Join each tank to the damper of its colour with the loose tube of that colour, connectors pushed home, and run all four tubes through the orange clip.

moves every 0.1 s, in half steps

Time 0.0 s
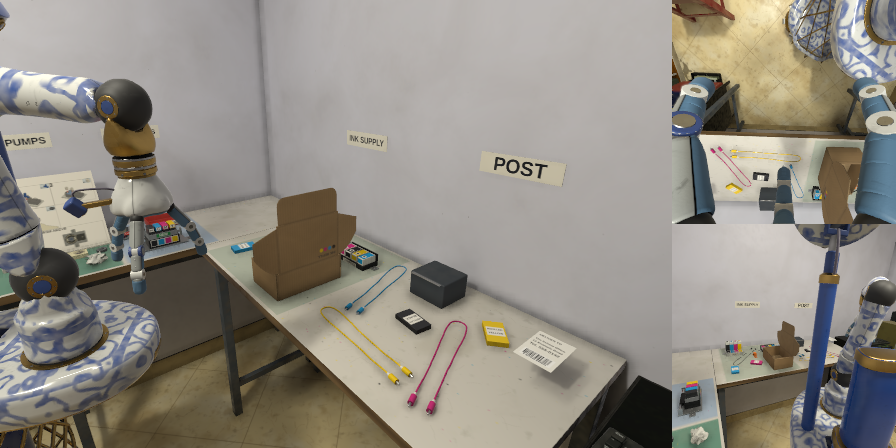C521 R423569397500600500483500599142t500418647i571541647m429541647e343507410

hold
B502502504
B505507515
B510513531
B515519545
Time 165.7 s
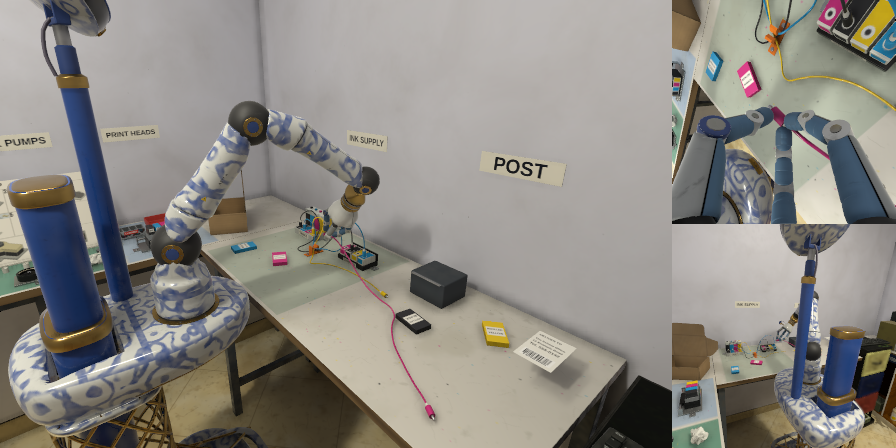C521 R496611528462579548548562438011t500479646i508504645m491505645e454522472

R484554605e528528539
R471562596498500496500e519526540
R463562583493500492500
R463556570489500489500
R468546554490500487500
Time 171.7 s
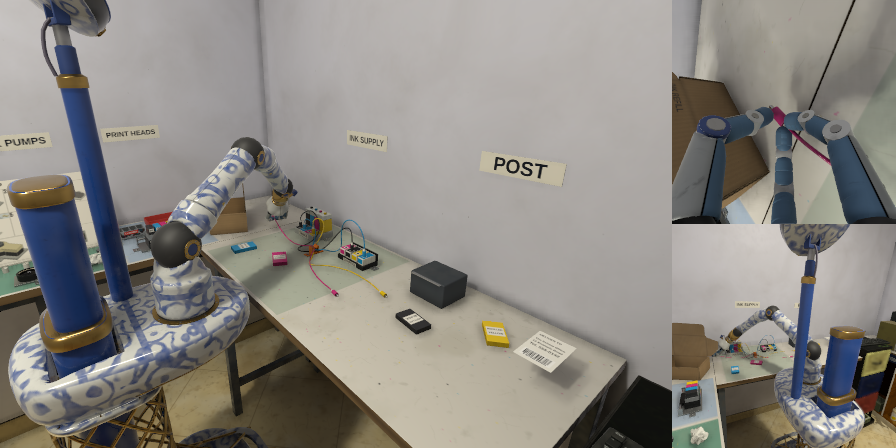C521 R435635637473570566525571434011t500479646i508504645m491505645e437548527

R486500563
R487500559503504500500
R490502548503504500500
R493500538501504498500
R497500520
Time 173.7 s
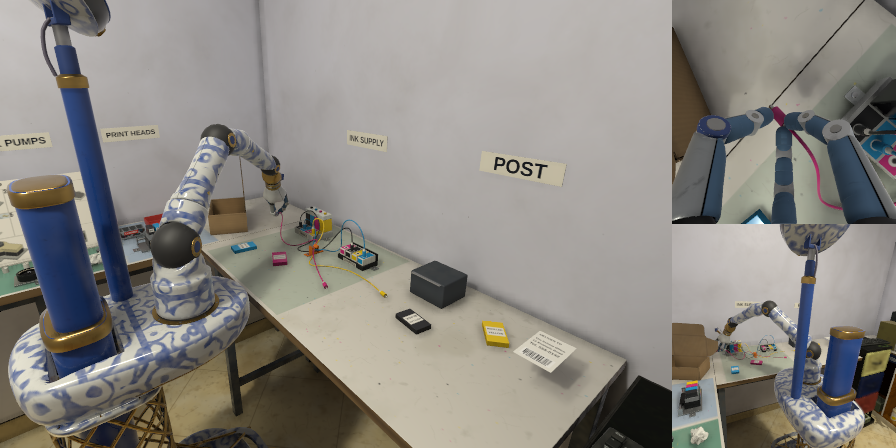C521 R441627627501588547577530443011t500479646i508504645m491505645e417539527

R507494472484472459500
R507494472485472461500
R509496472485472461500
R509496472485470461500
R509496472487470462500
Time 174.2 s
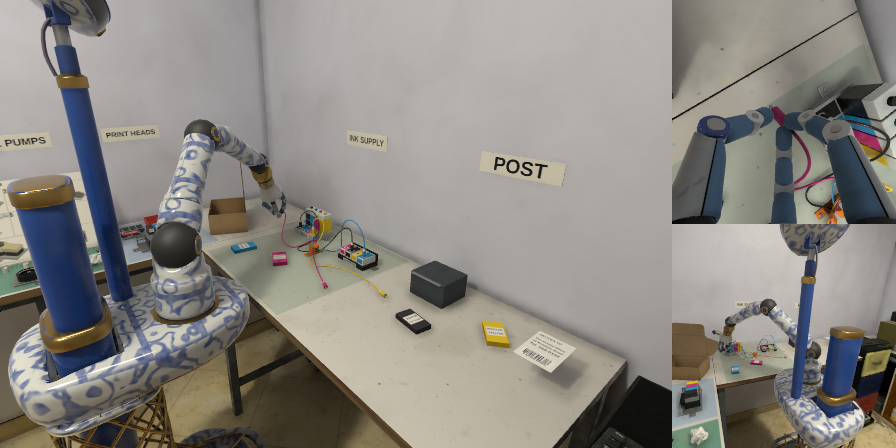C521 R444625619522590538594492466011t500479646i508504645m491505645e406536525

R509498472486470463500
R512498471486468463500
R514498473486468463500
R517500472486468463500
R520502475486468463500
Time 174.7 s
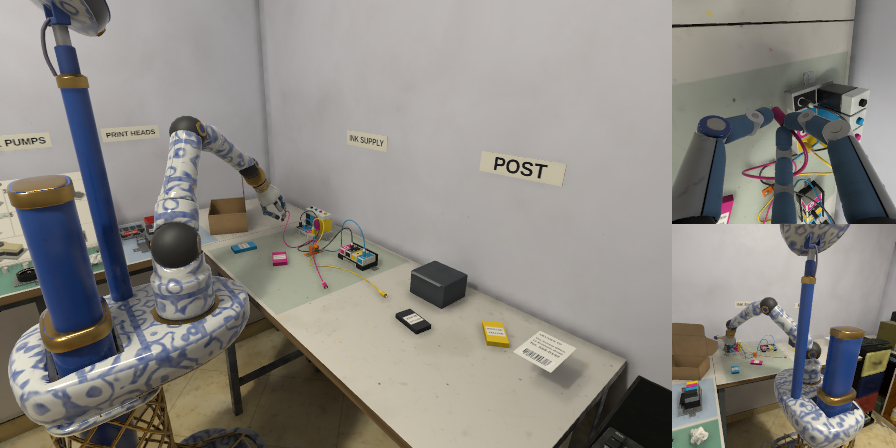C521 R448625611541584536590457498011t500479646i508504645m491505645e398533522

R524502476484466465500
R527502475486466466500
R531502476486466466500
R536504480485466468500
R544506483485468468500
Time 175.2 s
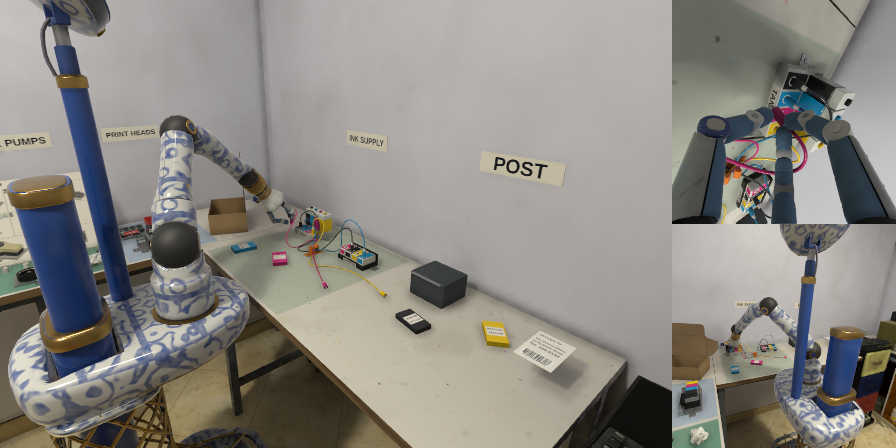C521 R457626605553575540568434532011t500479646i508504645m491505645e392532521

R556508490488476476500
R564508499494484485500
R562508508498492493500
R549508513
R525504510
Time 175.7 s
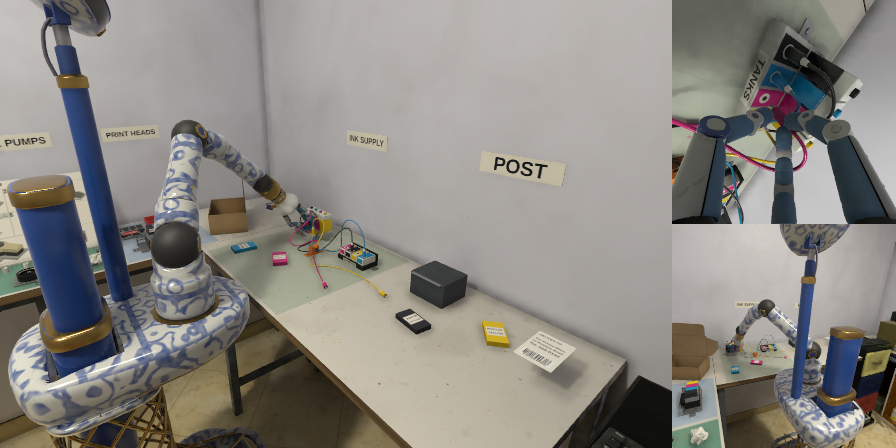C521 R471628606556571542558430542011t500479646i508504645m491505645e397536525

hold
hold
R500500500
hold
R501508498497500500500
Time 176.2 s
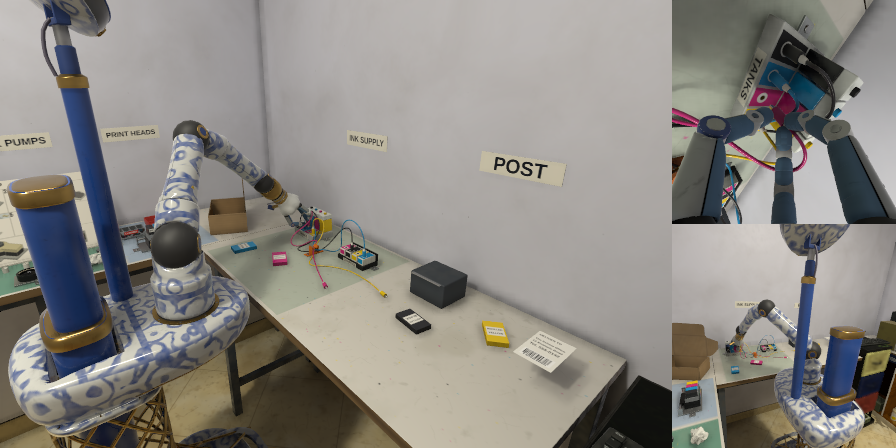C521 R472628607556571543558430542011t500479646i508504645m491505645e398536525

R501516498496498502500
R502518501496498502500
R502516501
R500512500
R500510500
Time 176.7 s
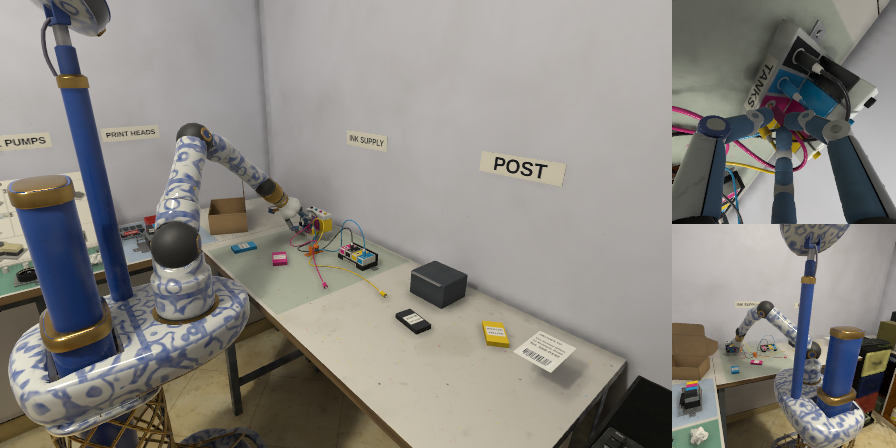C521 R472633607555573541558431544011t500479646i508504645m491505645e400538527

R498510499
R498510499498500503500
R500508497488500516500
R503504500478500528500
R506500502473500535500
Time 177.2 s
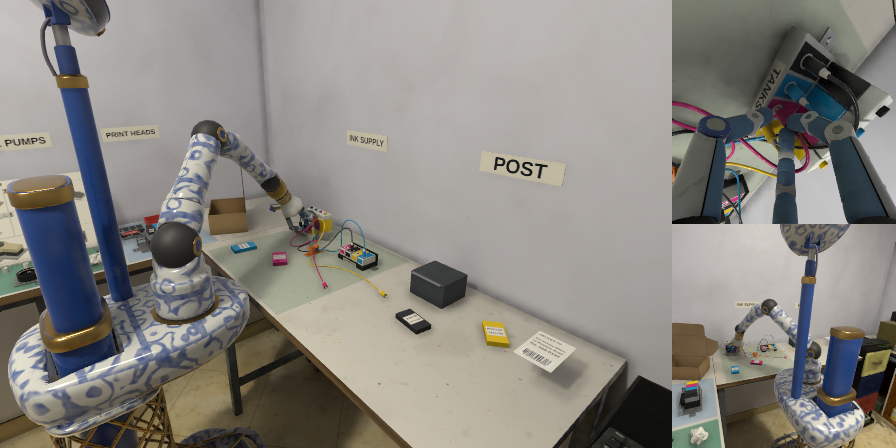C521 R472634606545583533566444550014t500479646i509508646m491508646e411536525

R504498501472500536500
R503500500472500536500
R503502500474500536500
R501504498483500525500
hold
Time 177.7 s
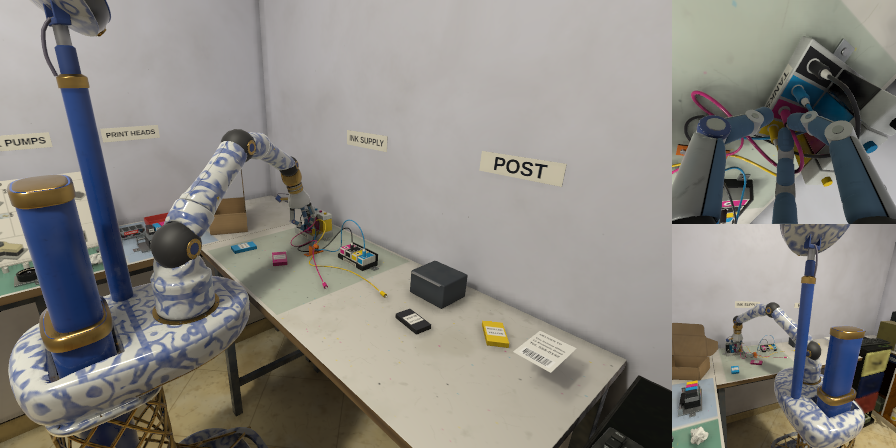C521 R471633606521596516577473558014t500479646i509508646m491508646e431542525

hold
hold
R500510497
R500514497
R501520498
R501524498
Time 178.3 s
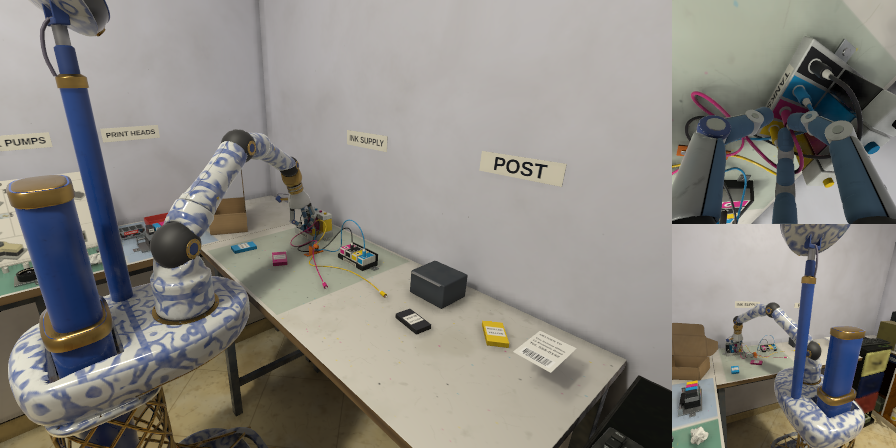C521 R472633606521596517577473558014t500479646i509508646m491508646e431543525

R500522500
R500522500
hold
hold
R498522499
R498526499
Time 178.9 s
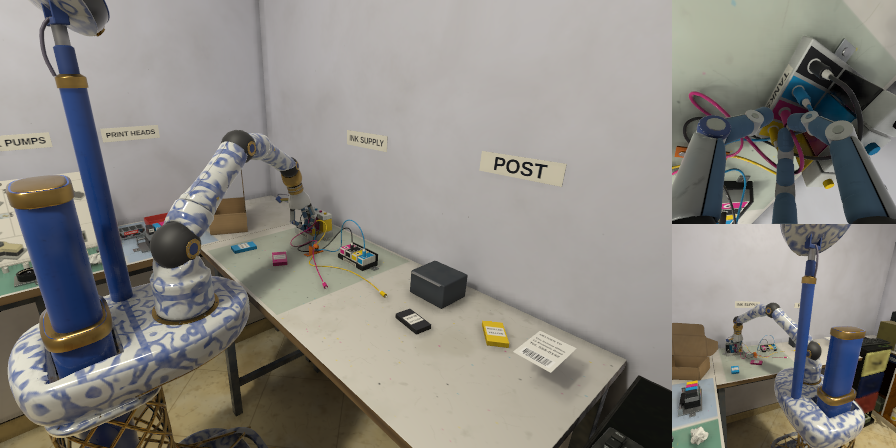C521 R472633606522596517577472558014t500479646i509508645m490508645e431543526

R500530500
R500532500
R500530500
hold
hold
R498518499
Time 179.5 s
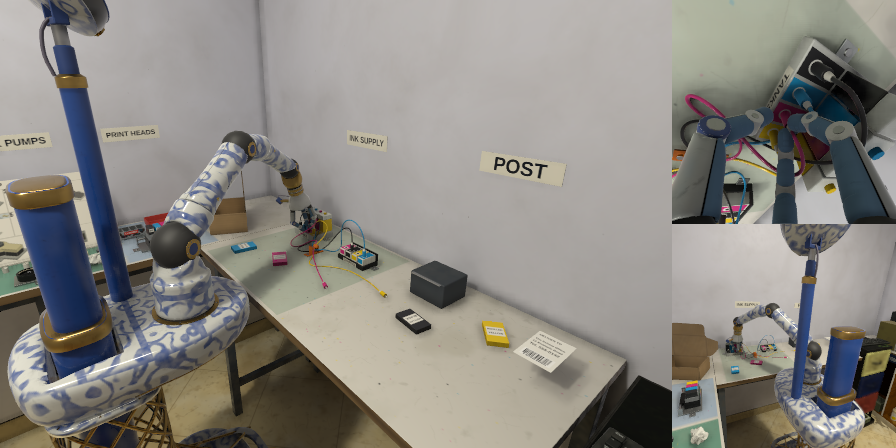C521 R472635607522596517577472558015t500479646i508508645m490508645e431544526

R498508499
R498502499
R498496499
R498494499
Ri487495493
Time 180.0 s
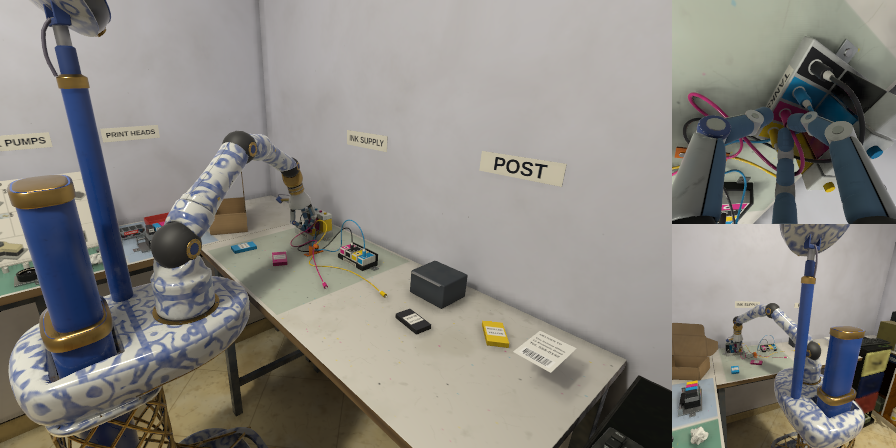C521 R472634607521597516577474558014t500479646i508508646m490508646e431543526

Ri486496492
Ri485496492
Ri501502499m496503500
Ri510506499m493504500
Ri510505499m491506499
Ri511505499m493504500
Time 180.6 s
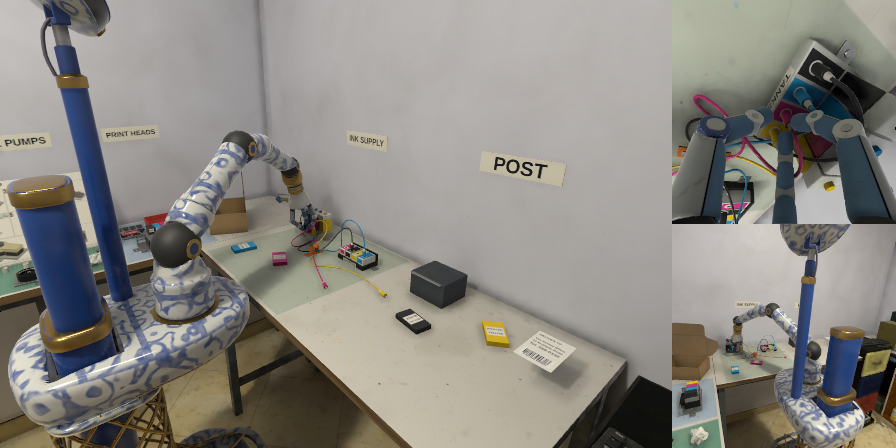C521 R471634606520597516577474558021t500479646i512511643m486511645e431543526

R502500501i506501502m498500501
Ri503499503m500498502
Ri501498504
hold
Ri501499502
hold
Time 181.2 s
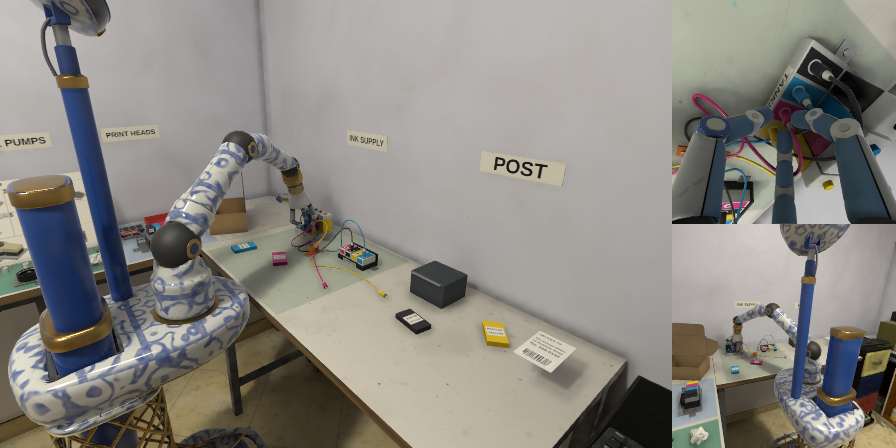C521 R472633607521597516577474558020t500479646i514510646m486509646e431543526

hold
R481486485
R467468467497498500500
R475450447490490497500
R496446431478482496500
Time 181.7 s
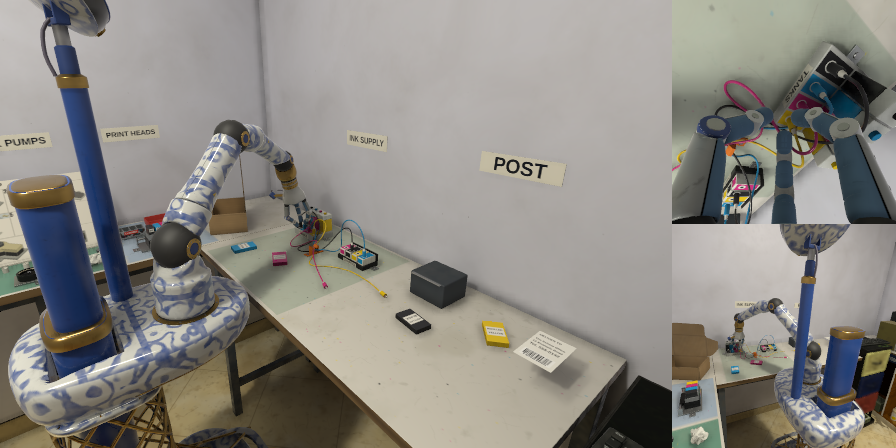C521 R467626598521597512574476563021t500479646i515509647m485509647e428535521

R514470414467472497500
R526496401460464496500
R532512401456462498500
R531514405453462501500
R530514409454462504500
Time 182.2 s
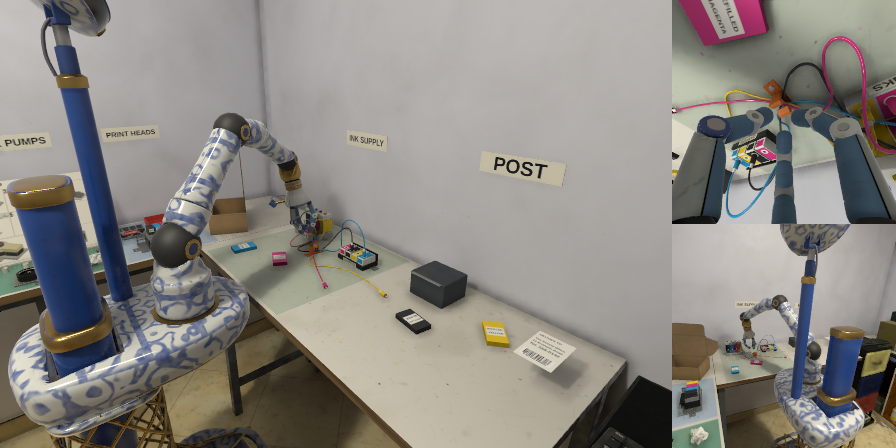C521 R473626572523596483548504588021t500479646i515509647m485509647e430530515

R531514412454462507500
R528514413453462511500
R528514413453464514500
R531514412455464516500
R531516408455466518500
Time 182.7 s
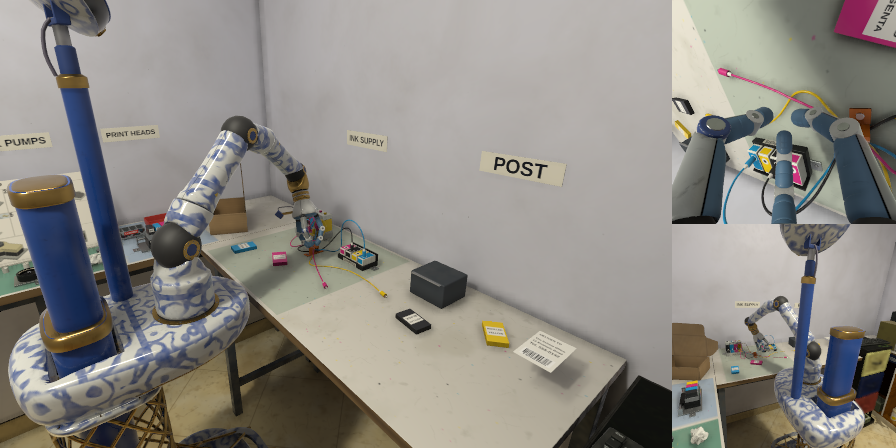C521 R481629548522586454513544589021t500479646i515509647m485509647e435532514

R531518405454468523500
R532518401456470524500
R530522407463474522500e533512493
R527526417470480519500
R520534442483488512500
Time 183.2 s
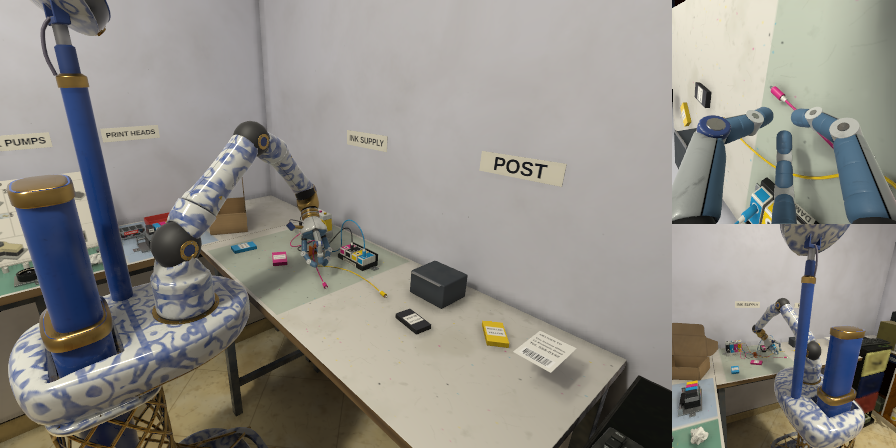C521 R488635523519571432482570569021t500479646i515509647m485509647e443536513

R510538465493496505500
R504524485
hold
R500500500
hold
R501500496
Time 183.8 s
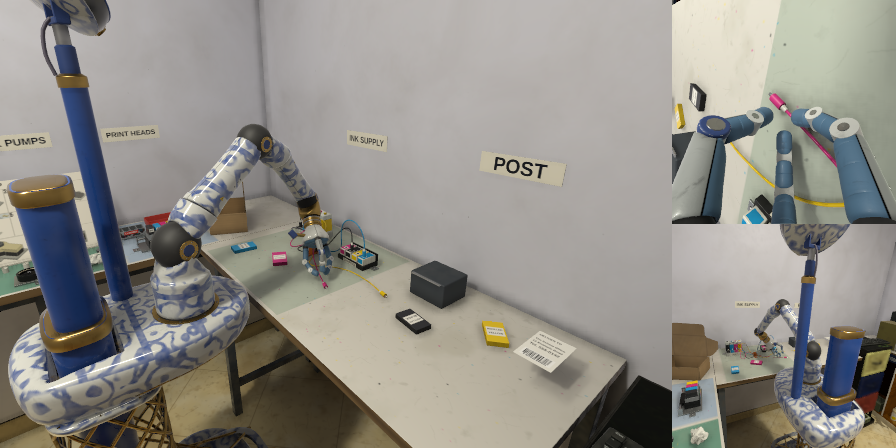C521 R489639520519571432481571568021t500479646i515509647m485509647e445537513

R506506482
R510512467
R510518465500502500500
R509522472
R505524484
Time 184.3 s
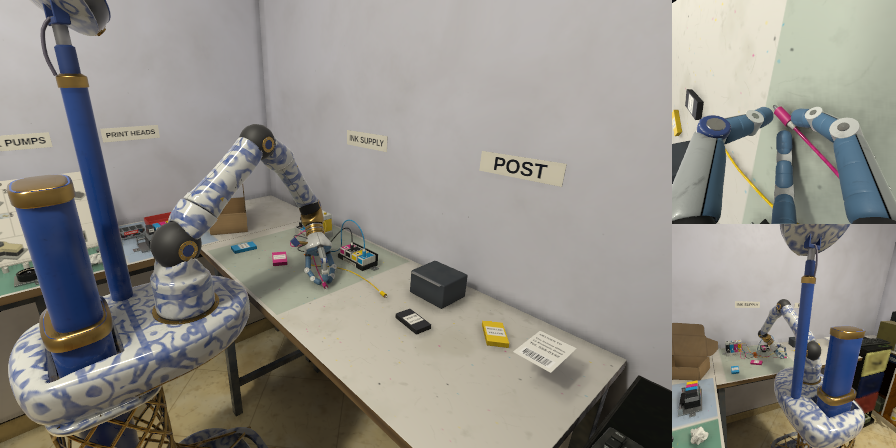C521 R491643512518571432482571568021t500479646i515509647m485509647e447537512

R502522494
hold
Ri502507502m499506502
R501508496i503512504m498512503
Ri504517505m498516504
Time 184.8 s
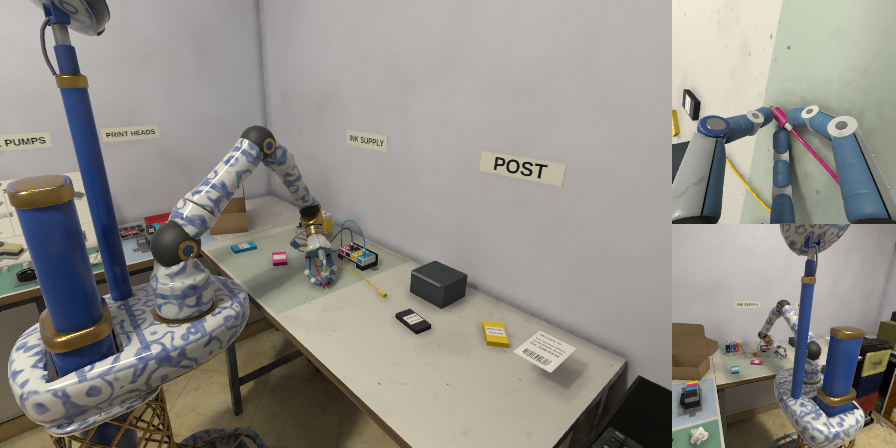C521 R491644512519571432482571568018t500479646i514504645m486505645e448538513

Ri490505501m511505500
Ri478496489m521496490
hold
Ri485500492m512499494
Ri487503494m511503496
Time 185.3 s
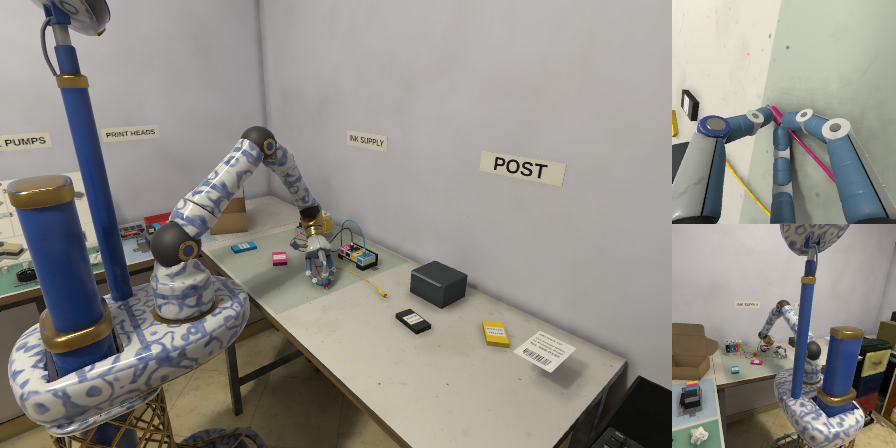C521 R491645512519571432482571568009t500479646i508502643m491502643e448539513

hold
Ri488504495m510503497
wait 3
R504488478
R511472460
R516460460504502501500i486500493m511499495
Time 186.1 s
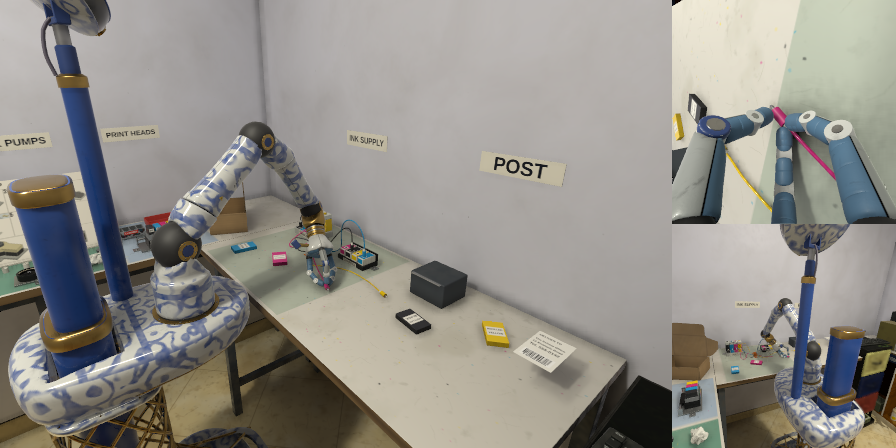C521 R492641507518571432482570569012t500479646i508506644m491506645e447536510

R520456475512504501500i484497491
R520460503526510505500i483496490
R517466526539514508500i482496490
R513470535545518507500m512498494
R511474534546520506500i483497490m513498494
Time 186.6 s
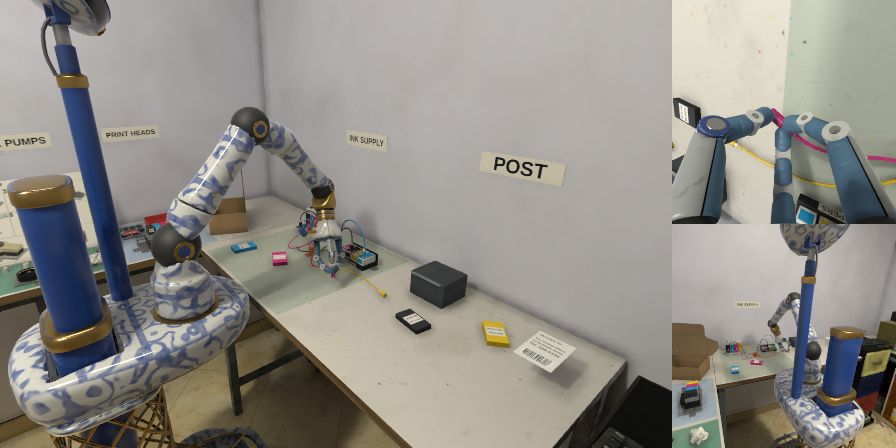C521 R496632511508589455489545588010t500479646i505504643m489505645e447525496

R511476531546520503500
R509480530546520503500
R507482531546522500500
R505486529545524497500
R504488531544526496500
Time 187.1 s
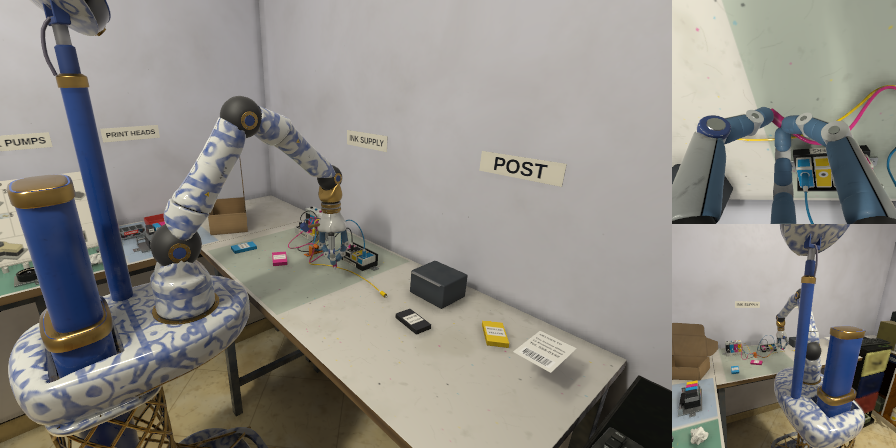C521 R498628521504600495509505599010t500479646i504504643m489505646e445519483

R501492531545526494500
R501494531543528493500
R500494533540530491500
R499496534540530488500
R499496534538532487500
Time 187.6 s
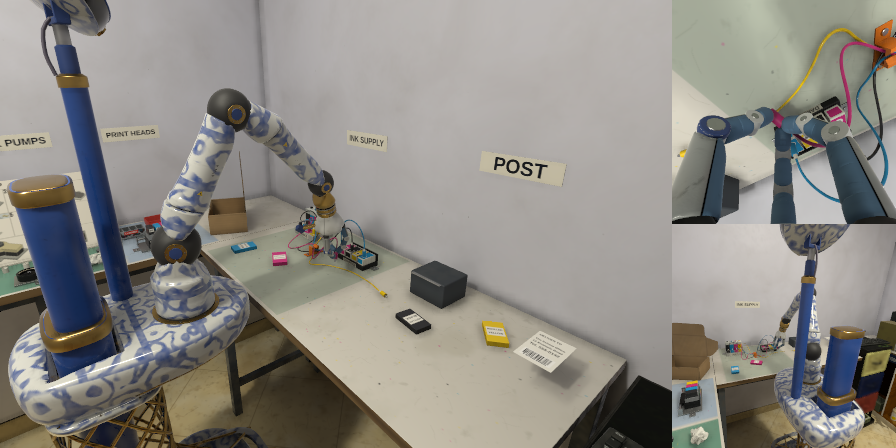C521 R499626531517594529533466588010t500479646i504504643m489505646e440514475

R497496536537534486500
R496496540534534486500
R497496543532536485500
R497494546532536482500
R498494552529536479500
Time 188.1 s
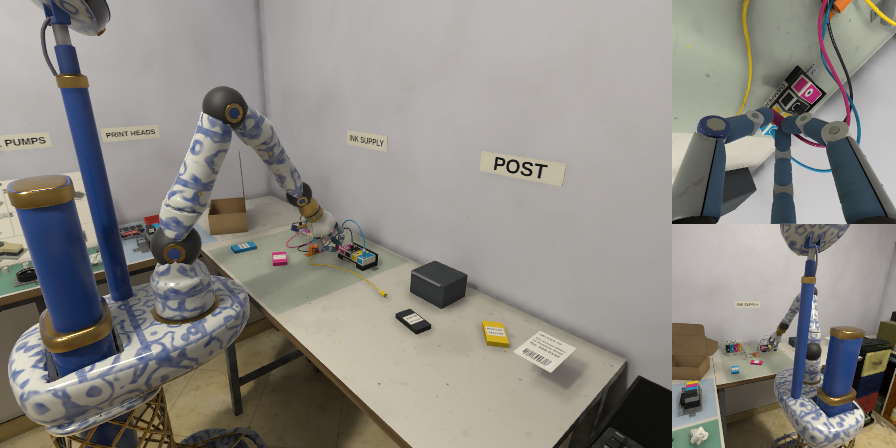C521 R500624543544578545551437559010t500479646i504504643m489505646e438513474

R501494557525536481500
R513498561518528486500
R525502562512516491500
R530504556507508495500
R527504544
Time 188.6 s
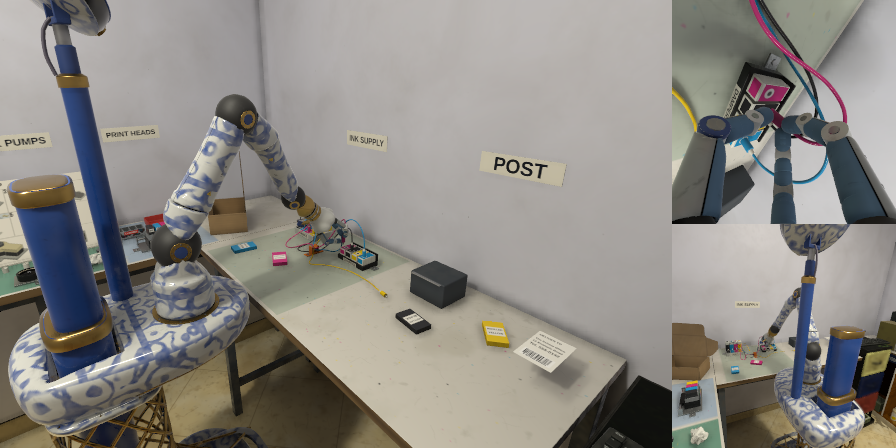C521 R506624558559568544554426541010t500479646i504504643m489505646e441518486

R516502522
R505500507
hold
hold
R486498482498498499500e496492482
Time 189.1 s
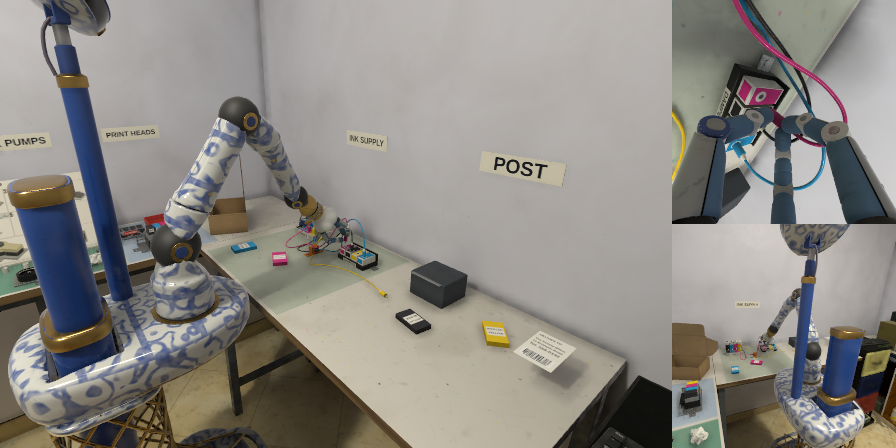C521 R507625559559567545553426541010t500479646i504504643m489505646e442519488

R473494463494496501500e484482472
R471492452481488505500
R476496453467480510500
R483498466470482509500
R490500480479486507500
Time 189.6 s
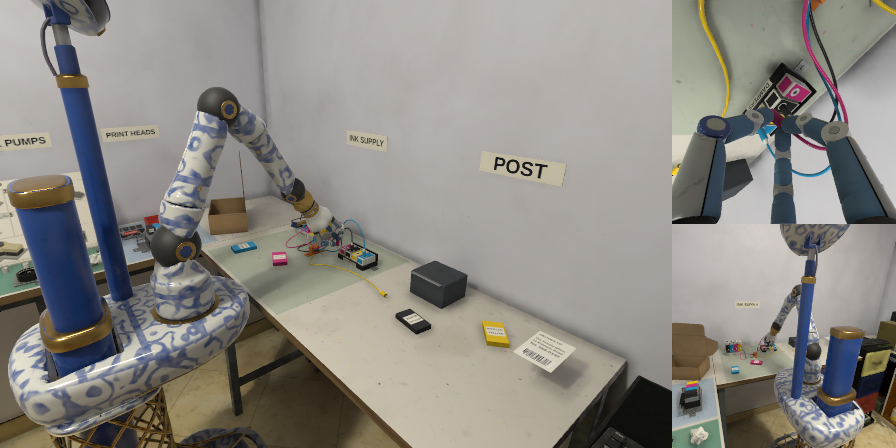C521 R500624548550578537550439561010t500479646i504504643m489505646e431514486

R495506484484488505500
R498502486485490503500e438510560
R497498488486492502500e443512554
R499500482479488504500e456514547
R501506470468480508500e466522550
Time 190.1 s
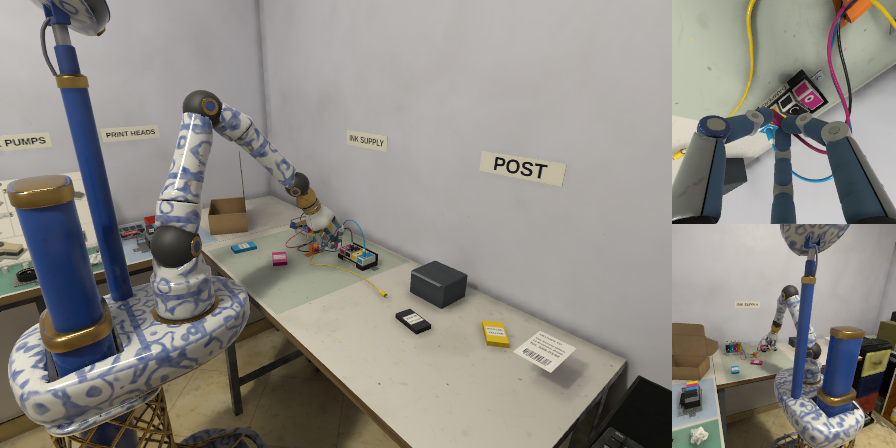C521 R499625543540588527543456579010t500479646i504504643m489505646e416517502

R501510463460476509500
R503510464457474510500
R501512466457474510500
R501512466457474510500
R500510467457474510500
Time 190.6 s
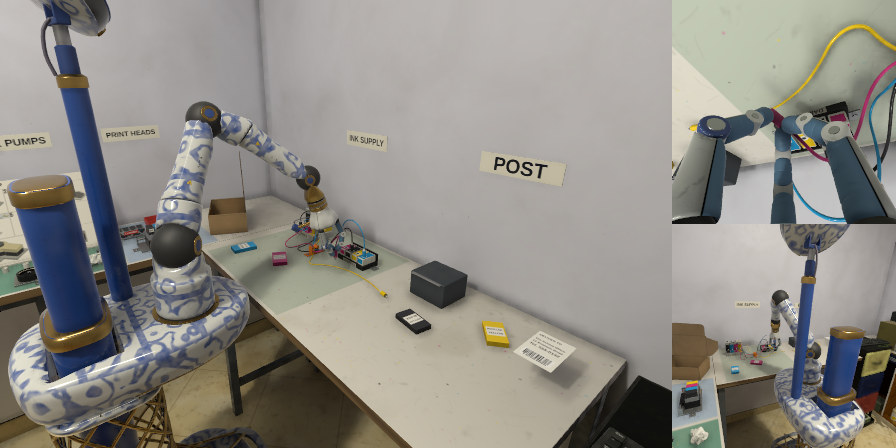C521 R498627533529596502525490596010t500479646i504504643m489505646e414523511

R502512468459474511500
R502514468459474511500
R501516470459474511500
R502518471457474510500
R505522471457472510500
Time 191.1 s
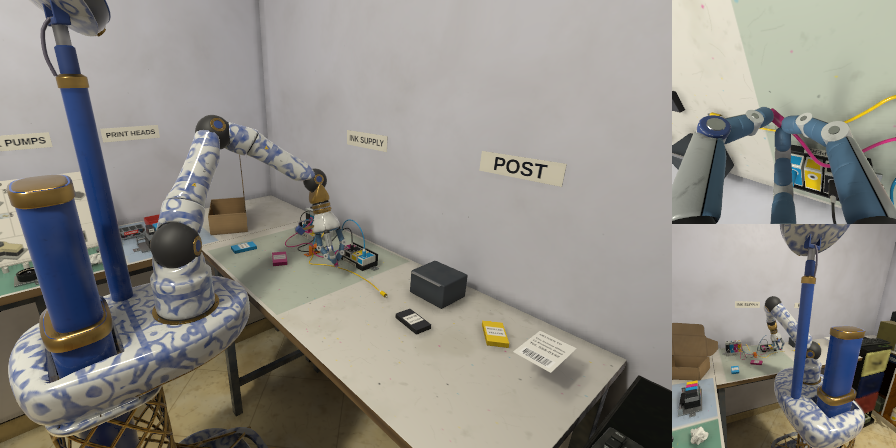C521 R499631524522593471500530595010t500479646i504504643m489505646e416532521

R507526472459474511500e505550542
R508528471459474511500e505554542
R510530467459474511500e506556541
R513532464459474511500
R520528455467478507500
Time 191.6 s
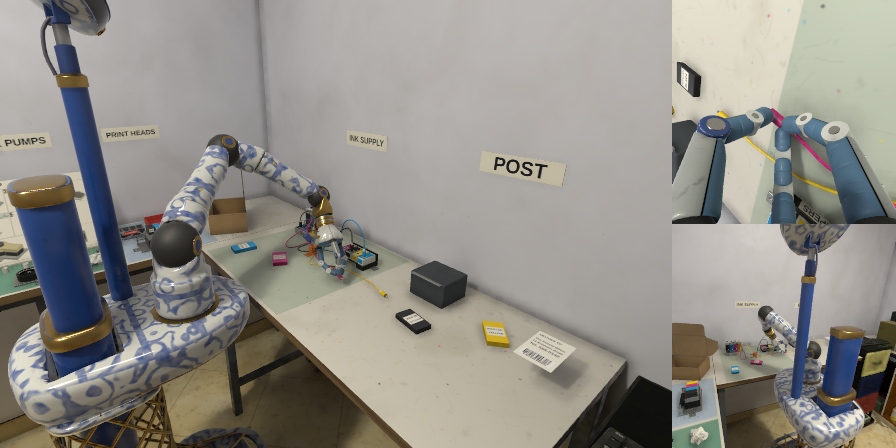C521 R501639514523579443473562574010t500479646i504504643m489505646e418547532

R527522440483488502500
R531512428
R532504426500500500500
R531500428
R530500432e529496489
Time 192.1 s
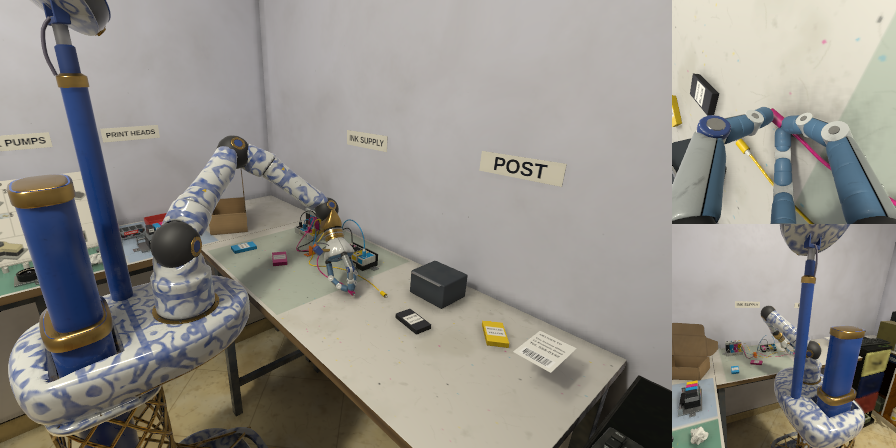C521 R510641495524577440470564571010t500479646i504504643m489505646e426547531

R528500441
R521500453
R515498468
hold
hold
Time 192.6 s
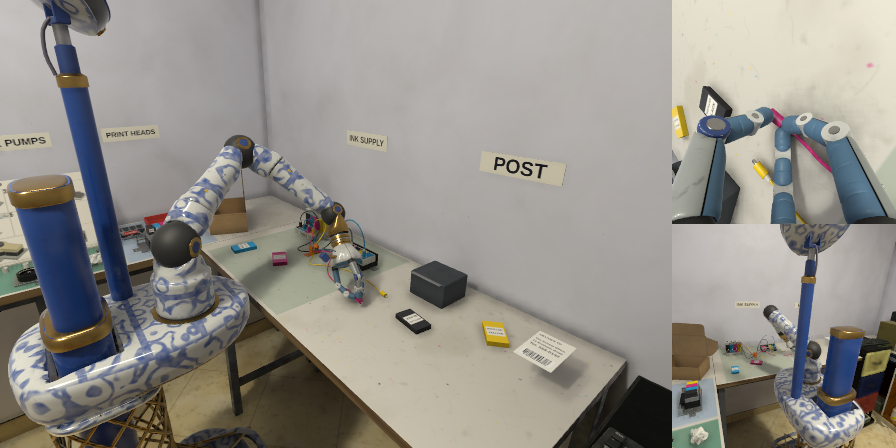C521 R514641486525577440471564571010t500479646i504504643m489505646e431547528

R499500502
hold
R500504500
R500510500
R500510500
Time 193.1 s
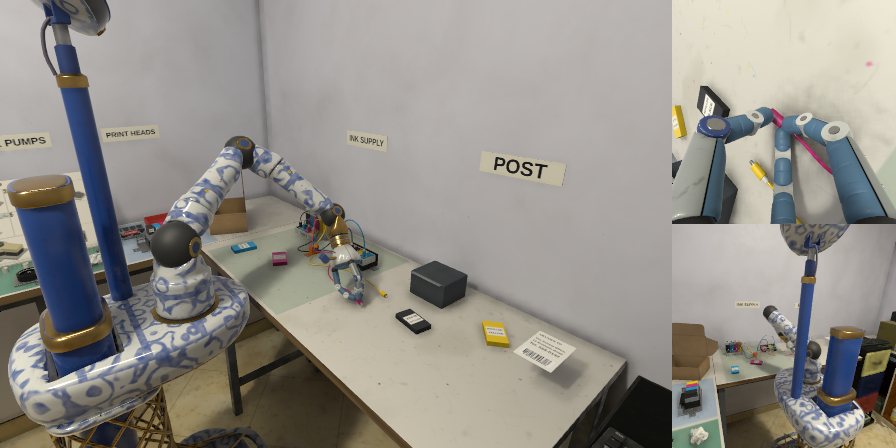C521 R514643486525576440471564571010t500479646i504504643m489505646e431547529

R500506500
hold
hold
hold
Ri511506500m492505499
Ri510506499m490506498
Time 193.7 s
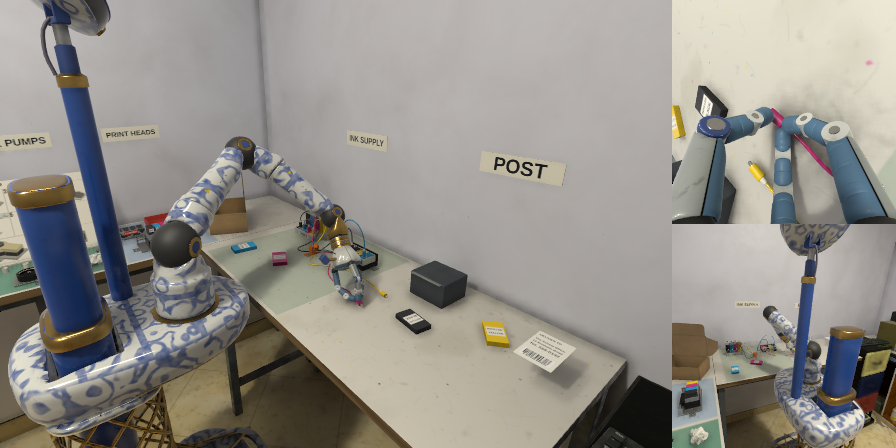C521 R514643486525576440471564571011t500479646i505504642m488505645e431548529

Ri510505499
Ri509504502m495503501
Ri503501504m502500502
Rm504498502
Ri498499502
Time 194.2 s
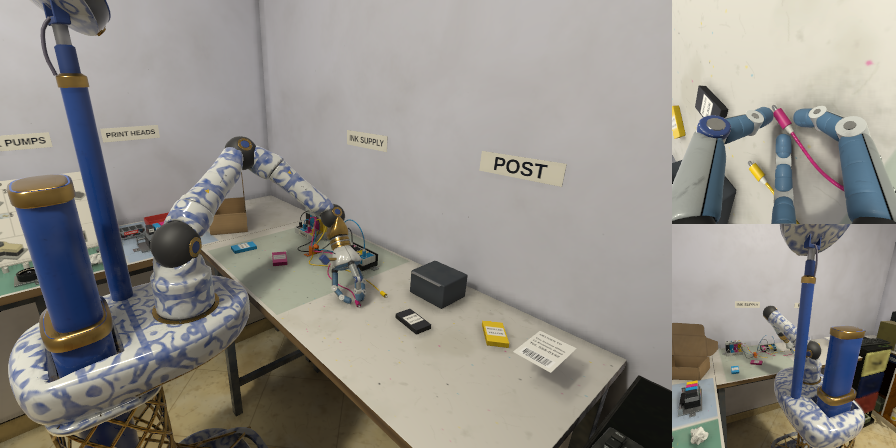C521 R514643486525576440471564571024t500479646i516510645m483509646e431548529

Ri498498501m503499501
Ri499499501
hold
hold
hold
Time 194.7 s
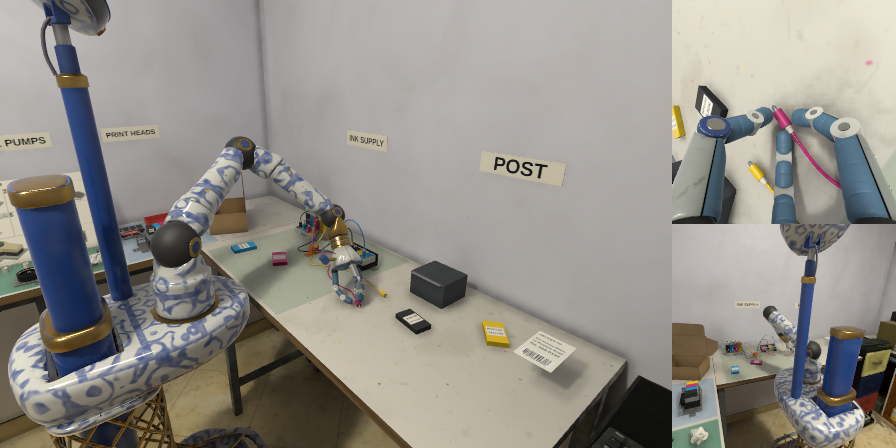C521 R514643486525576440471564571022t500479646i515509647m485509647e431548529

R500482500497498498500
R499468502494498498500
R495470513492498497500
R492482524492496497500
R489492530492496497500
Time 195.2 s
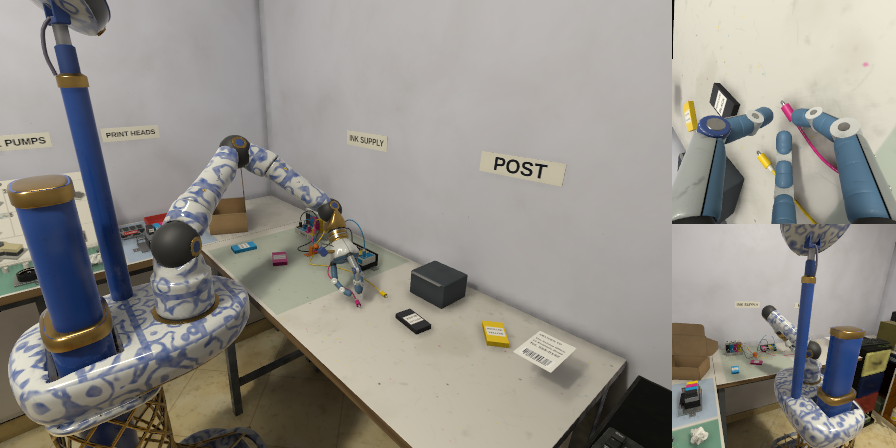C521 R513637489528573437471568567021t500479646i515509647m485509647e427547530

R490498525494498498500
R495502516
hold
R500500500
hold
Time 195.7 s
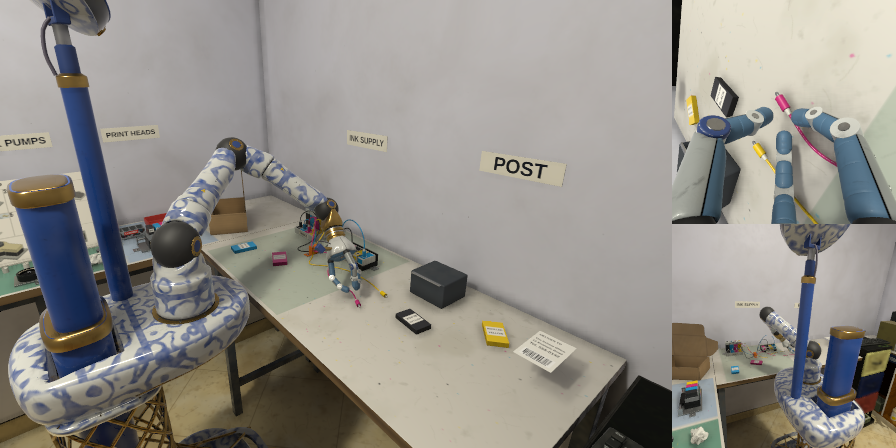C521 R511637493529571436471570565021t500479646i515509647m485509647e424549532

R501500498500502500500
R506506492500512500500e513518505
R511510486500522500500
R515514481498528499500
R514516478498528499500
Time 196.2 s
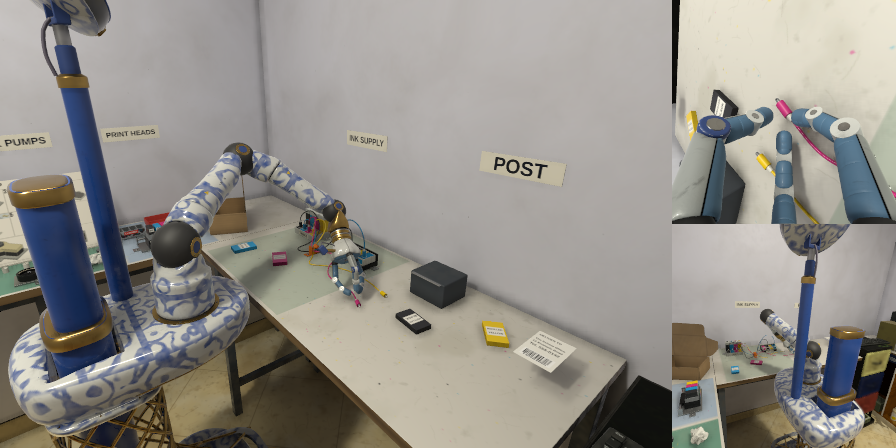C521 R513639490520571432480571568021t500479646i515509647m485509647e430554533

R512520481500520500500
R508522486502510501500
R503522492
R500520497500502500500
hold
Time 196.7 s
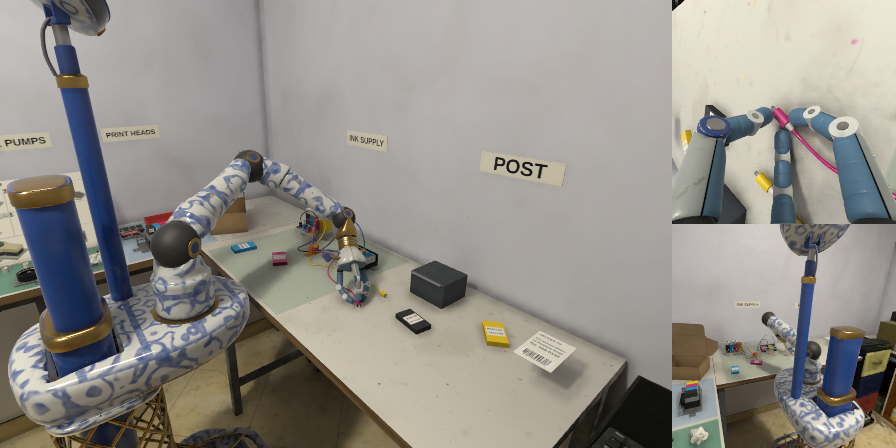C521 R515644487513570430488571569018t500479646i514504645m485504645e436559533

R501510496500500500500i501506502m499506502
R501508496i502511504m499511503
Ri503515504m498515503
Ri489504500m510505501
Ri478495489m522495489
